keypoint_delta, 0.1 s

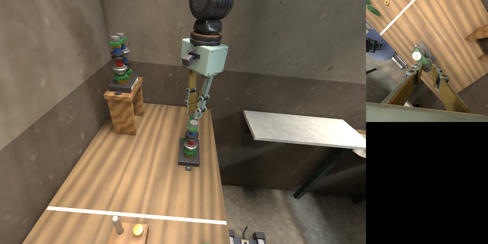R 73 350 520, 0 100 0, -64 0 77, 29. Base. Camera 566, 5 62 78, 100 -8 0

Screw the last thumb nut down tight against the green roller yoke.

R500500500480499505520499495 B500500500
